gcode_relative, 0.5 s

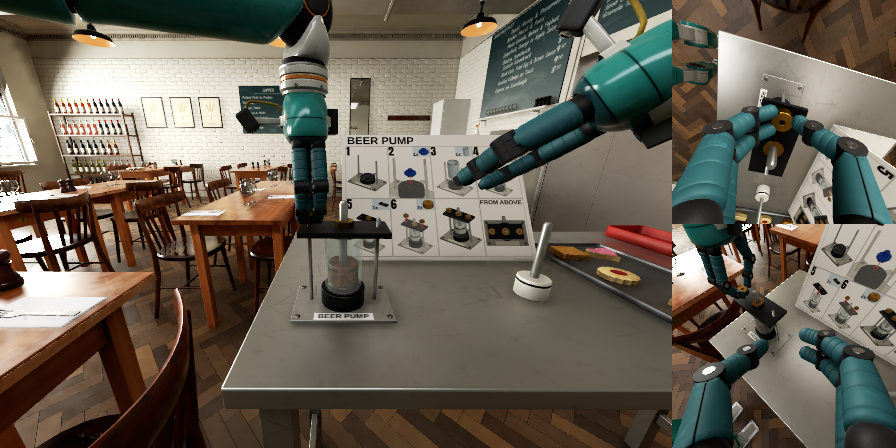R 470 -156 210, 59 54 -60, 68 -74 0, 34, tips 0 -26 146, 12 24 147, -12 25 147. L 542 39 150, -1 0 -100, 98 20 -1, 16, tips 0 17 144, 12 -15 146, -12 -16 146. Base. Head 0 17. Camera 202 0 235, 96 0 -29, 0 -100 0

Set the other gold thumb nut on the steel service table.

T2 G91 G1 X-0.1 Y0.7 Z1.7 A0.1 B0.0 C0.2 S1.2
T2 M100 (thumb) 0.0 0.3 1.4
T2 M100 (index) 0.0 0.0 0.8
T2 M100 (middle) 0.0 -1.5 0.0
